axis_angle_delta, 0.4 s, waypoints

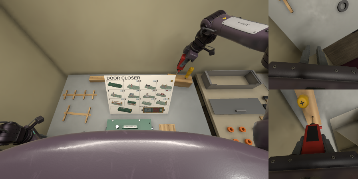R 631 -319 238, 6 19 -98, -95 32 0, 42. L 177 488 123, 0 0 -100, -63 -78 0, 18. Base. Head 0 60. Camera 122 1 769, 50 0 -87, 0 -100 0

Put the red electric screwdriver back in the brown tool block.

right position: 0.0 0.0 -1.0; gripper: 3.2
left position: 0.0 0.0 0.0
base: 0.0 0.0 0.0
head: 0.0 -0.1
